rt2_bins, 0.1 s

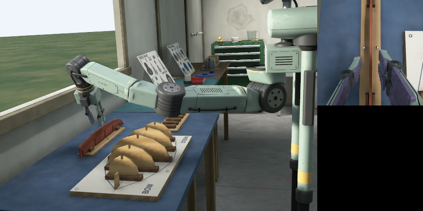R 870 31 107, -1 -43 -90, -100 1 1, 30. Base. Camera 252 1395 477, 25 -94 -22, -97 -24 -6

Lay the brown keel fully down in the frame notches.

0 127 126 120 128 128 128 191 128 128 128
